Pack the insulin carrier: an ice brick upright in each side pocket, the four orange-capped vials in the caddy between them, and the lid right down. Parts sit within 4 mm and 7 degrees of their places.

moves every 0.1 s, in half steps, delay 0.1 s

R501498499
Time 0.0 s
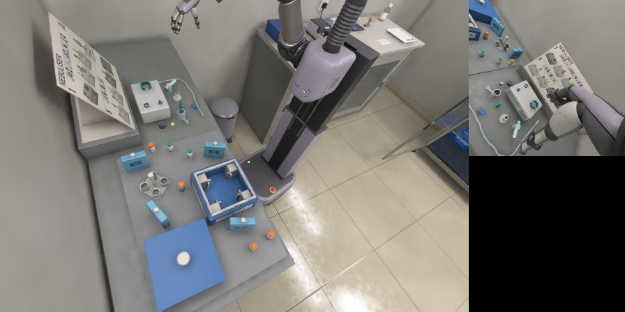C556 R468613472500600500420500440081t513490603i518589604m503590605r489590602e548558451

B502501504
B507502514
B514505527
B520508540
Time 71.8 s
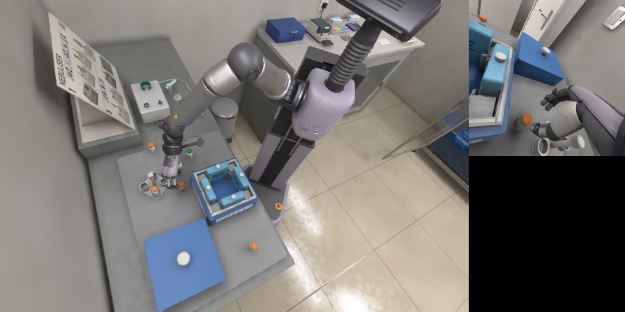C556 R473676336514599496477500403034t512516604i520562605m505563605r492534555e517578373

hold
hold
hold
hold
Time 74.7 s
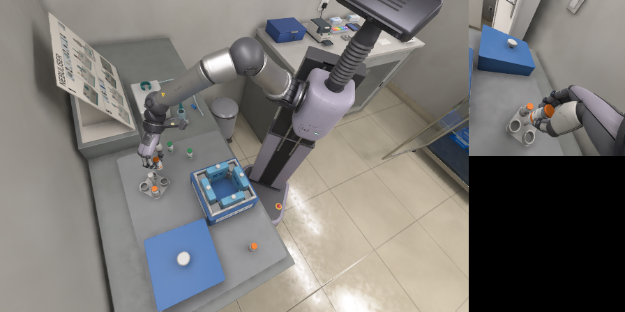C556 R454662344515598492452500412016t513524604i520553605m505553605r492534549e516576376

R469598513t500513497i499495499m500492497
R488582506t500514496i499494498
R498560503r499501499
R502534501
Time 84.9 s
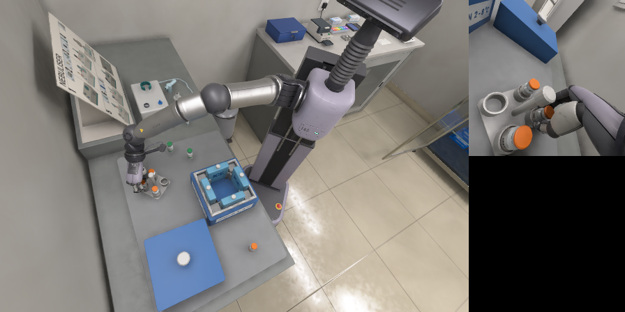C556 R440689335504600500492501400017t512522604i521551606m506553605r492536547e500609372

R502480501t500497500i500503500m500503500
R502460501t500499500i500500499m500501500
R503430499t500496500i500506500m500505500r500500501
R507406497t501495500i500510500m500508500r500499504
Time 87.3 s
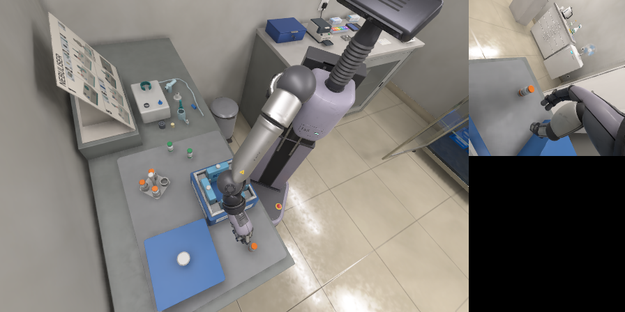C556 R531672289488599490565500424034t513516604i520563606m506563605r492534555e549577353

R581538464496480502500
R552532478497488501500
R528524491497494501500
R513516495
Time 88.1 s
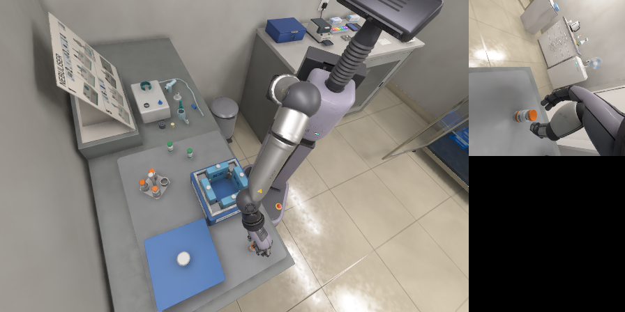C556 R543679284488598487572500431034t513516604i520563606m506563605r492534555e552582349

hold
hold
hold
R501500503
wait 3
R502518501
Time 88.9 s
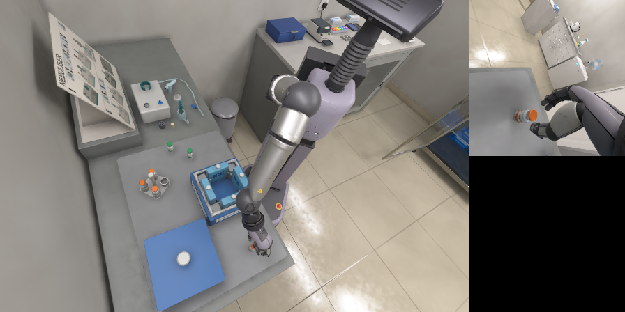C556 R543679284488598487573500431034t513516604i520563606m506563605r492534555e552582349

R501538498
R501552498
R501550498500502500500t500504500i500495500m500496500
R502542501t500505500i500494500
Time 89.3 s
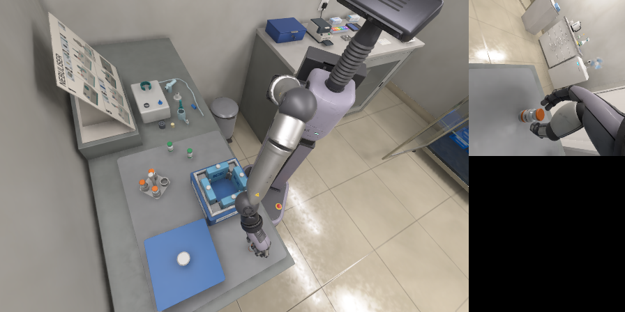C556 R543685284488599487573500431034t513516604i520563606m506563605r492534555e550585347

R501532503t500505500i500494500m500496500e484520491
R503518502t500504500i500494500m500496500e488512496
R502508501t500504500i500494500m500496500
Rt500504500i500494499m500496500
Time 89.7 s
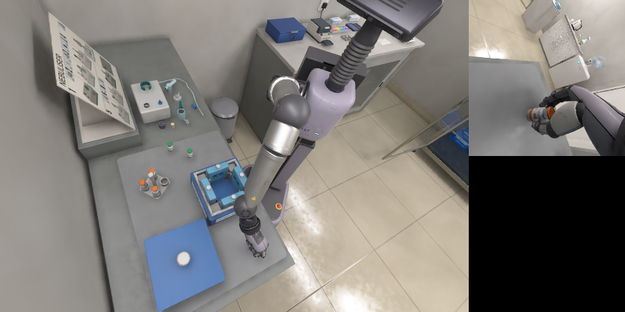C556 R543691284488598487572500431021t513522605i520555606m506557605r492534555e548589345

Rt500499500i500498499m500496500
Rt500499500m500496501
R502496501m500495500
R501482503t500502500m499500500
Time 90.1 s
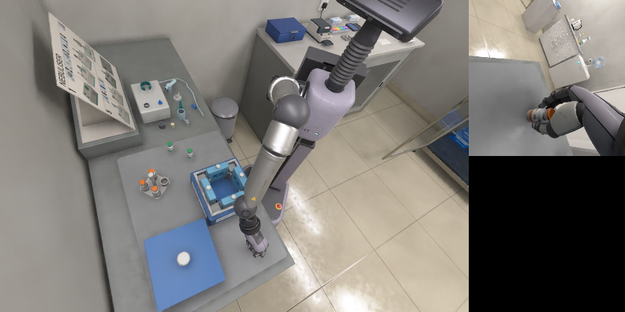C556 R543691284488598487572500431019t513521605i520553605m506553606r492534555e548589346

R497462505t501509498i499498499m499498498r500500499
R486436513t501514497i499495499m500496498r500500498
R472418522t501514496m500495497r500500497
R453406536t500509497m500496498
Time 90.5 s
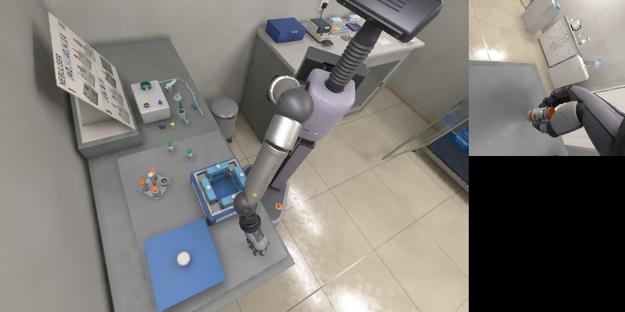C556 R541682285488598487572500431016t513524604i520553605m505553605r492534553e549583349

R434406549m500495498r500500498
R417416560t500508498r500500498
R404428568t500509498i499494498r500500498e467454550
R398440573t500511497r500500498e460464548
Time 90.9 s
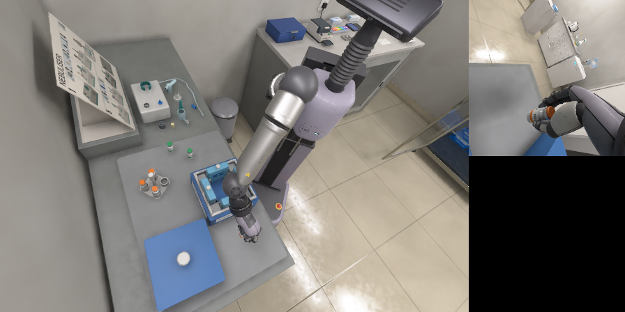C556 R530670292488598487572500431016t513523604i520552605m505552605r492534551e548576354

R394450575t500510497i499495498r500500498e454472546
R393460577t501510498r500500498e450480541
R390470577502502501500t501509498r500501498e448488537
R388476578
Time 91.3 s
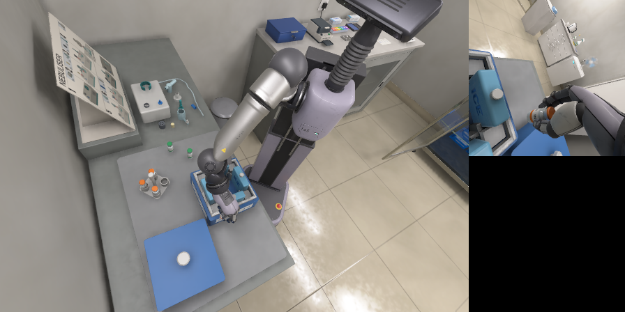C556 R512662304488598487572499431016t512523604i520552605m505552605r492534549e541571362

R386484579
R388490581
R388496581r500501499
R388502581e430524531
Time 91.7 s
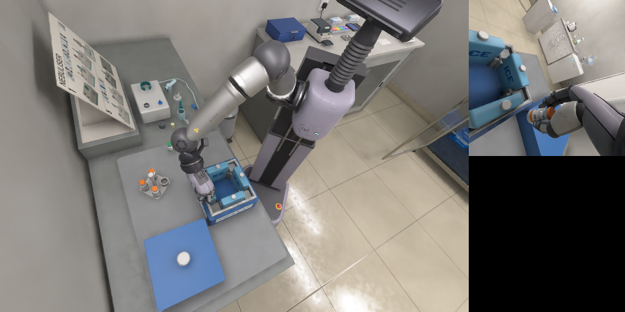C556 R494659317488598487572500430016t512523604i520552605m505552605r492535548e531571367

R389508579e426532534
R389518579
R390526577
R394542575
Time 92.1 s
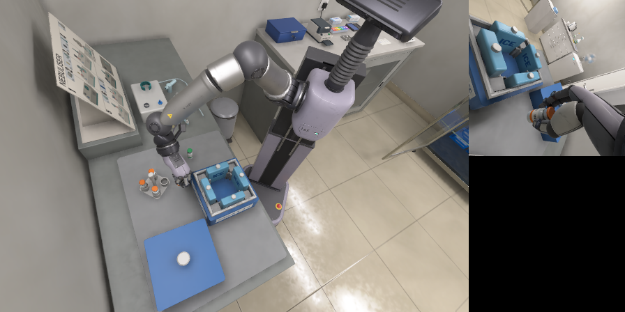C556 R473662332488598487572500430016t512523604i520552605m505552605r492536547e516578373

R403556569
R426576554
R453586536
R477578518499502502500e463556508
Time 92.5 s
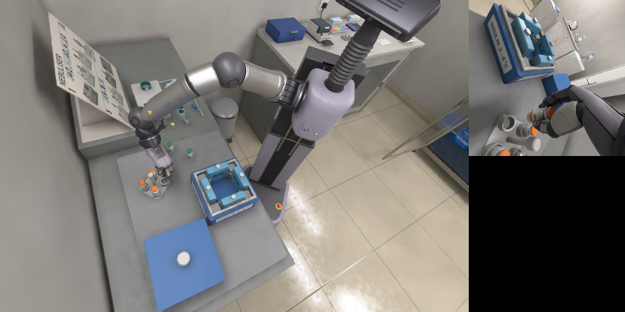C556 R460671341488599488572500430016t512523604i520552605m505552605r492536547e508587376

R493558507e475538507
R499536502
R502520501
R503510499
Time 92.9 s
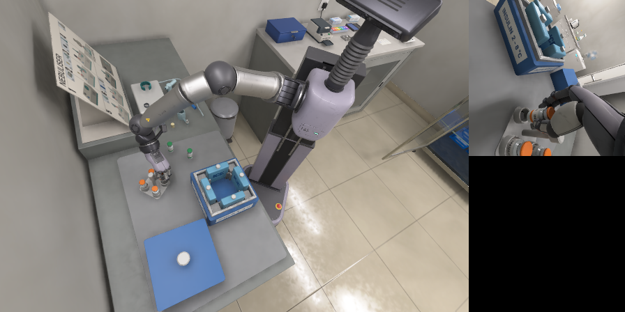C556 R457681342488598487571500430016t512523604i520552605m505552605r492536547e502595377

hold
hold
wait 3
R504500501504500498500
R506504499508500496500
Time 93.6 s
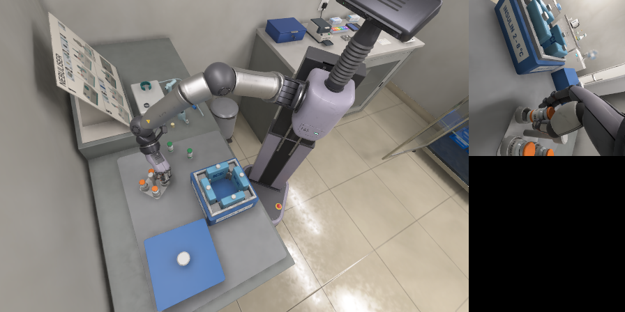C556 R458682342488598487571500430016t512523604i520552605m505552605r492536547e502595377

R506506499510498492500
R504508498510498492500
R503516499
R503522499
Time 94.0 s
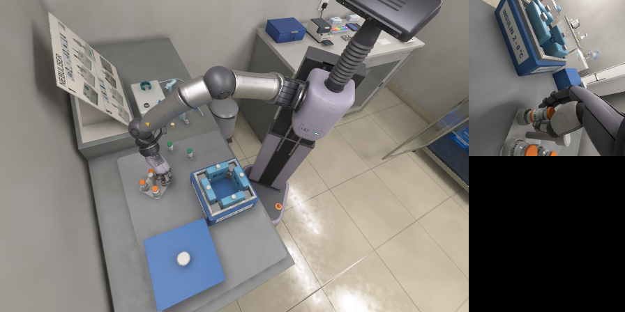C556 R458683342491599492572501430016t512523604i520552605m505552605r492536547e502598375

R502526501
R502526501
R502522501
R503518499
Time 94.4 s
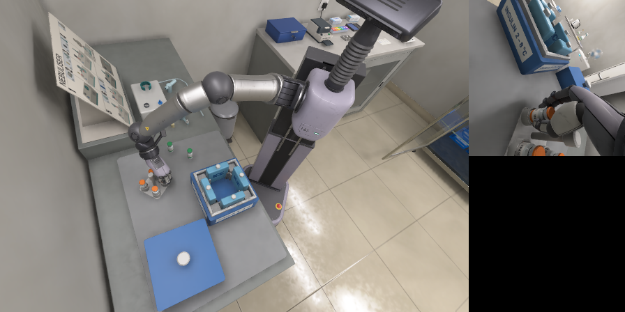C556 R458687342492599493572501430016t512523604i520552605m505552605r492536547e501601374

R503512499
hold
hold
hold
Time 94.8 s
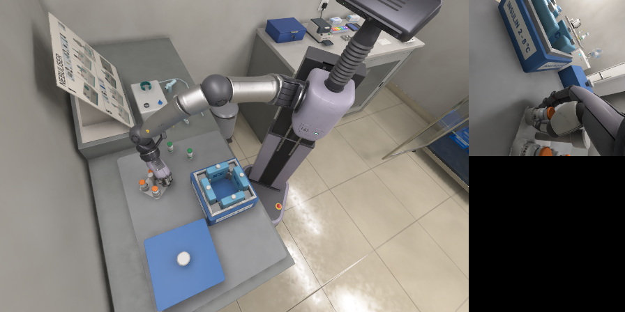C556 R458690342492599493572501430016t512523604i519552605m505552605r492536547e501603374

Rt502512497
Rt501507498i500497499m500497499
R502498501t500502500i500499500m500499500
R502496501t500499500i500501500m500501500
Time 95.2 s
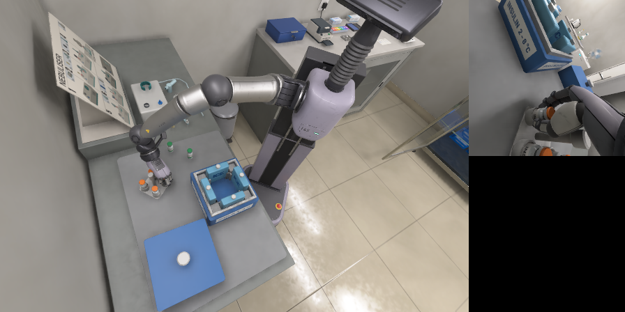C556 R458690342492599493572501430017t512523604i520552605m506552605r492536547e501603374

Rt500498500i500502500m500502500
R503492499t500497500i500504500m500504500
R503478499500502500500t500496500i500505500m500506500
R503458499501504498500t500497500i500505500m500506500r500499504
R498434499501510498500i500504500r500498505
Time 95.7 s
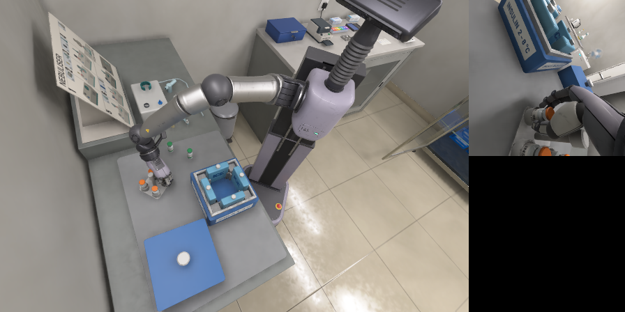C556 R458689342492599493572501430024t512519605i520556605m506557605r492536547e501602374

R495416497501516498500r500499506
R489410495502528497500r500499505e518446513
R486414493503538495500
R482430495505546493500
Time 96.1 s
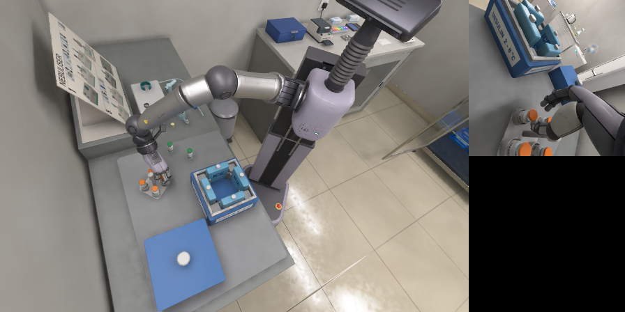C556 R457677341493600495566501425030t512518604i520560605m506561605r492534553e504595375

R479446492505548493500
R479462492502550494500
R480474491502550494500
R480486491502550494500
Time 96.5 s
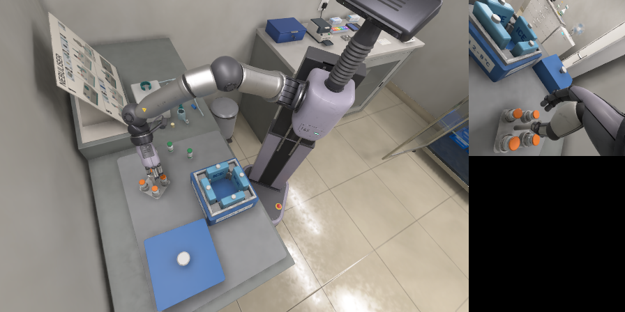C556 R454667340496600498544501410030t512518604i520560605m506561605r492533555e506589375

R481494492502546494500
R485506494502538494500
R491512496501528496500
R495512497499518497500
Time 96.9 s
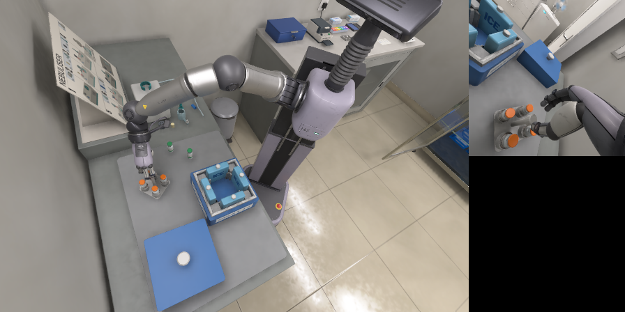C556 R450666339499600500518500402030t512518604i520560605m506561605r492533555e508588374

R498508499500510500500
hold
hold
hold
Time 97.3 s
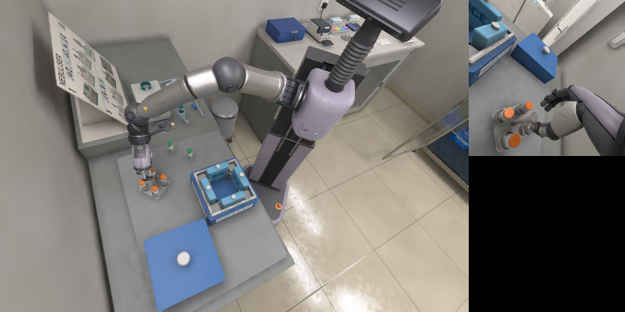C556 R449668339500600500510500401030t512518604i520560605m506561605r492533555e508589374

R500514500
R500528500499502502500e487514508
R500536500e485518507
R502534501t501505500i500497500m500496500
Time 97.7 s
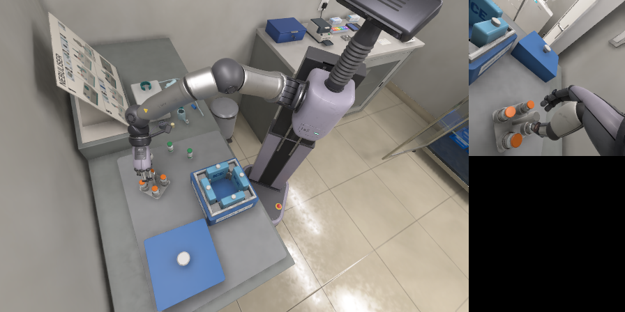C556 R449671338500600500510500400030t512518604i520560605m506561605r492533555e507590374

R502528501m500495500
R502522501500500500500t500505500i500497500m500495500
R502514501t500504500i500497500m500495500
Rt500504500i500497500m500495500
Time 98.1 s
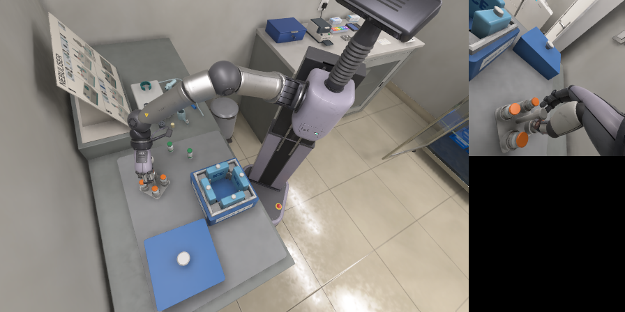C556 R449676339500600500509500400020t513523605i520556605m506555605r492533555e505593374

Rt500504500i500497500m500495500
Rt500502500i500497500m500495500
Rt500499500i500496501m499500500
Ri500498501
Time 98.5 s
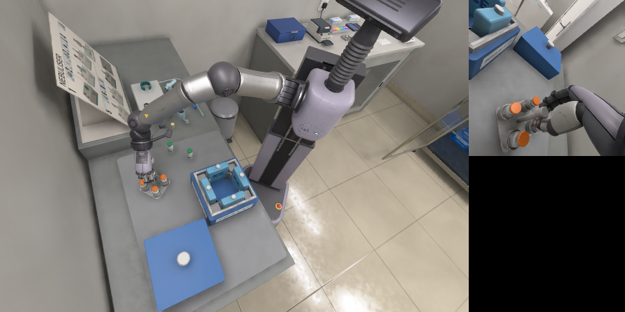C556 R449676339500600500509500400015t513525605i520554605m506551606r492533555e505593374

Rt500507498i500500499m500497498
R503496499t501513497i499498498m500494498r500500498
R504482501t501509498i499499499m500496499
R506462499500498500500t501508498i499497499m500496499r500500497
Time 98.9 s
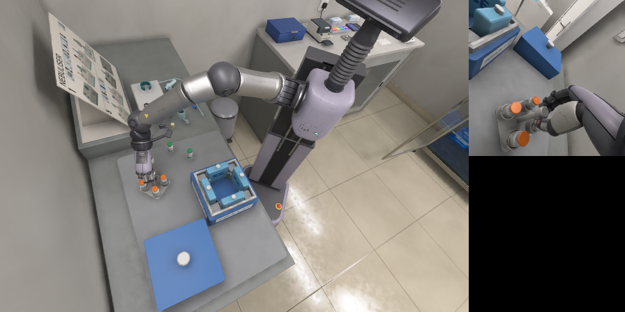C556 R449676339500600500509500400013t513527604i520554605m505551605r492534553e505592374

R513436499500496500500t501508498i499495499m500495498
R524414500500492500500t500509497r500500498
R543396498500486500500t500510497m500494497r500500498
R563390497500478500500t500511496i500494498r500500498e550426508
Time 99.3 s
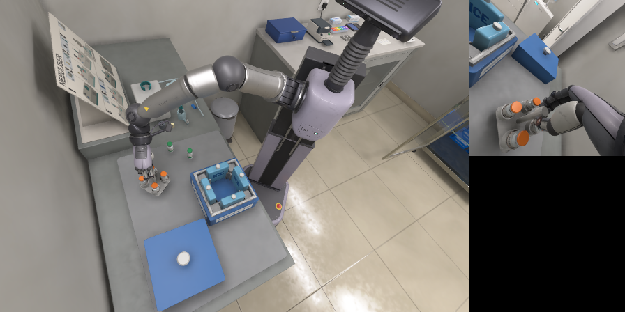C556 R451667338500600500512500401013t513527604i519554605m505550605r492534551e508588374

R583394497500470500500t501512496m500493497r500500498
R597406497500464500500t501513496i499493498r500501498
R610420496500458500500i499494498
R617434496500456500500r500501499
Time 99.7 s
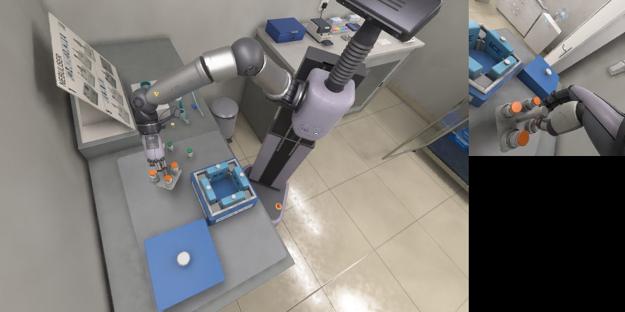C556 R464650338500600500529500404012t513527604i520553605m506550605r492534549e518575375

R621448494501454498500r500501499e569448509
R624460493501452498500
R625470495501452498500
R625480495500452500500m499493497r499501499
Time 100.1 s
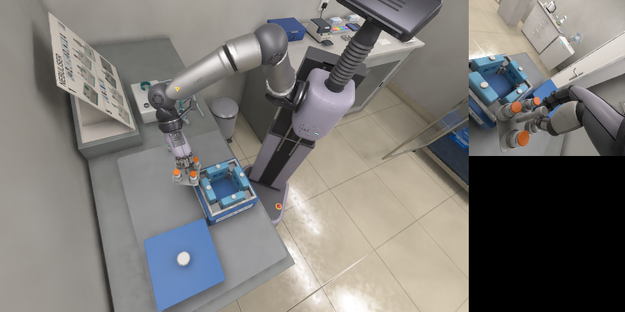C556 R483642336500600500552500415012t513527604i520553605m506550605r492535548e529566376

R625488495500452500500
R624500493500454500500e559476507
R619518493501456498500
R608538495501458498500
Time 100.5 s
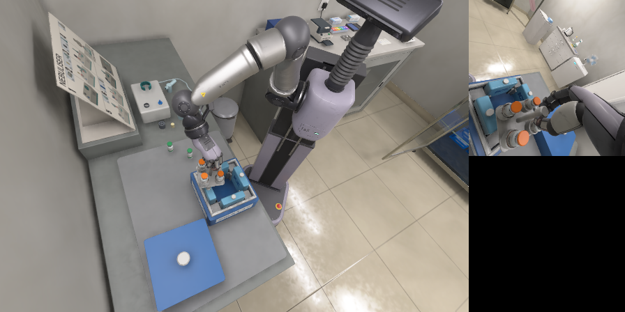C556 R503641335499600500573500432012t513527604i520553605m505550605r491536547e541561377

R577564498501470498500
R544582499
R517576500
R504558501
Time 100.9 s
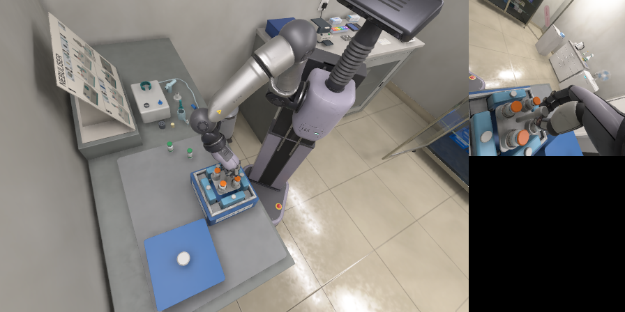C556 R515651335500600500583500444012t513527604i520553605m505550605r491536547e544561375

R503534499
R504518501
R504508501
hold
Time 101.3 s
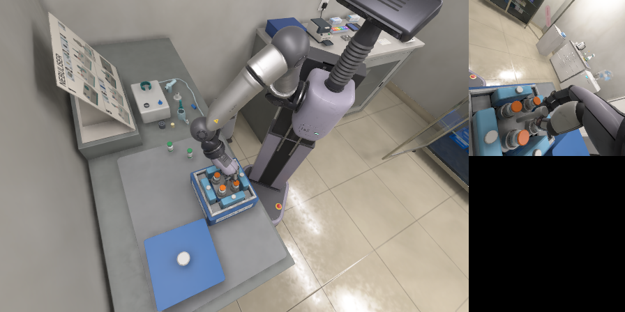C556 R515658335500600500583500444012t513527604i520553605m505550605r491536547e541564372

hold
hold
hold
hold
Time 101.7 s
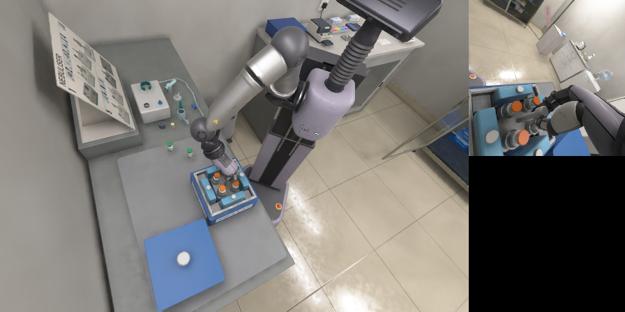C556 R515658335500600500583500444012t513527604i520553605m505550605r491536547e541564371

hold
R500500500498496499500
R498504499498492499500
R498512499
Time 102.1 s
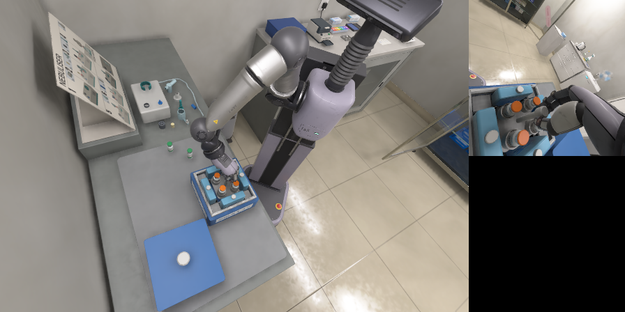C556 R515658335501600500584499445012t513527604i520553605m505550605r491536547e541564371

R499518497
R503522499500498500500e483510496
R503518499
hold
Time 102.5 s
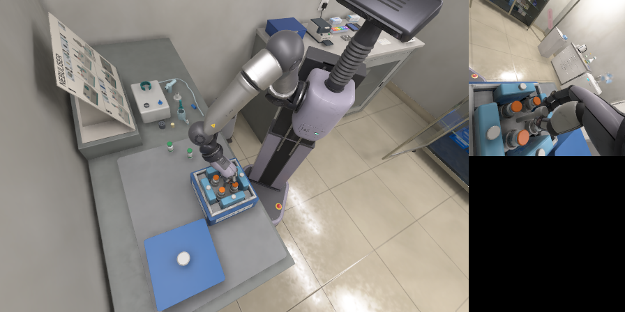C556 R515661334501600500585499447012t513527604i520553605m505550605r491536547e538566370

R502504501
hold
hold
hold
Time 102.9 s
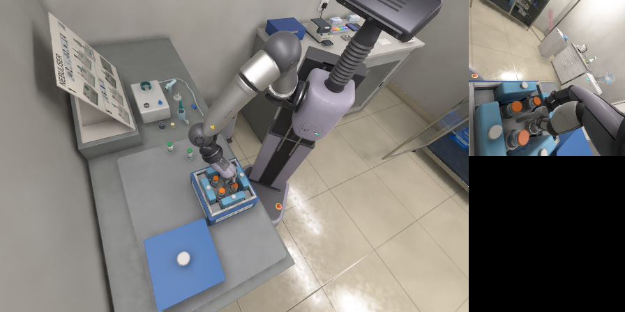C556 R515663334501600500585499447012t513527604i520553605m505550605r491536547e537566370

R503514499
R503532499
R503542499
R503540499
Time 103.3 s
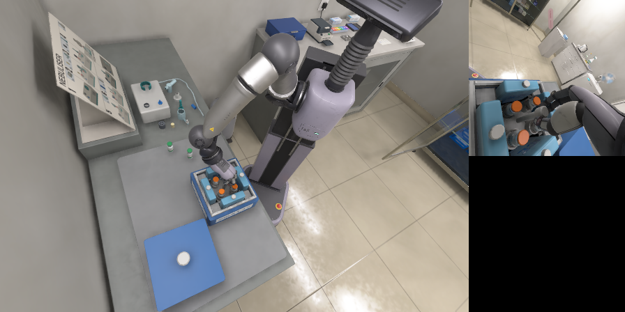C556 R515666334501600500585499447012t513527604i520553605m505550605r491536547e536567369

R503534502
R503524502
R503514502
hold
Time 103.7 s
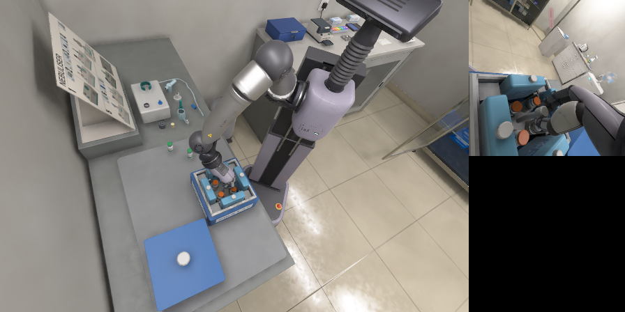C556 R515672334501600500585499447012t513527604i520553605m505550605r491536547e533571367

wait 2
Rt500506498i499496499m500497499
R503496499t501500500i500500501m500499500
Rt500499500i500502500m500502500
Rt500498500i500503500m500503500
Rt500497500i500504500m500504500
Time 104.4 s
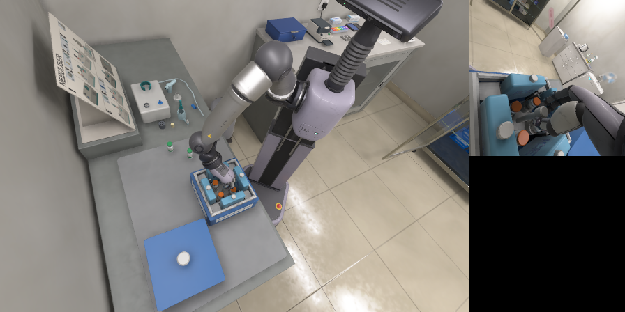C556 R515672334501600500585499447015t513525604i520555606m505550605r491536547e533571367

R502496501t500493500i500507500m500509500r500499502
R502484501i500504500r500498505
R499470497500502500500t499497500i500501500m500504500r501498506
R493458478500508500500t499491500i500507500m500509500r501499505
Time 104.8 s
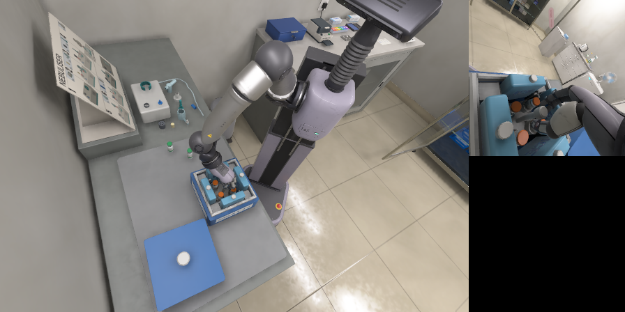C556 R515671334501600500585499447027t513520604i520561605m505558605r491535549e533570367

R484454457500516500500t499490500i500509500m500511500r500500504e512492501
R470460428500526500500t500491500m500509500e505504489
R460466407500534500500e500518478
R452476391499538502500r500500501e497530466
